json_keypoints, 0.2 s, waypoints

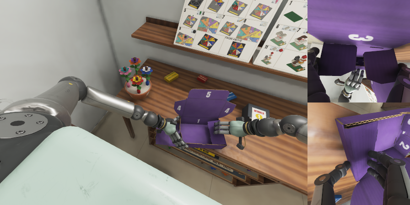R 543 -177 831, 12 47 -87, -35 84 41, 37, tips 0 -28 144, 23 29 146, 0 27 146, -23 27 146. L 459 7 799, 31 -76 -58, 92 39 -1, 126, tips 0 94 132, 23 -89 137, 0 -90 136, -23 -92 135. Base. Camera 120 32 1500, 52 26 -81, 44 -90 0
{"right": {"points": [528.3, -233.7, 935.8, 553.2, -201.2, 819.4, 533.3, -153.0, 842.6], "thumb": [0.0, -27.6, 144.1], "index": [23.0, 29.2, 146.0], "middle": [0.0, 27.2, 146.2], "ring": [-23.0, 27.2, 145.8]}, "left": {"points": [421.7, 97.4, 868.5, 526.2, 35.0, 798.4, 391.5, -21.7, 800.3], "thumb": [0.0, 94.1, 132.2], "index": [23.0, -89.4, 136.7], "middle": [0.0, -89.9, 136.3], "ring": [-23.0, -91.7, 135.1]}, "base": [0.0, 0.0, 0.000]}

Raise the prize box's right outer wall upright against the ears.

{"right": {"points": [511.9, -225.1, 929.1, 551.7, -201.5, 815.0, 531.8, -153.1, 831.3], "thumb": [0.0, -25.6, 143.8], "index": [23.0, 26.6, 146.1], "middle": [0.0, 26.8, 145.5], "ring": [-23.0, 26.8, 145.6]}, "left": {"points": [422.1, 94.0, 868.7, 526.7, 30.9, 799.3, 391.6, -24.7, 800.0], "thumb": [0.0, 91.6, 134.0], "index": [23.0, -89.3, 137.0], "middle": [0.0, -89.7, 136.4], "ring": [-23.0, -89.8, 137.2]}, "base": [0.0, -0.1, 0.000]}
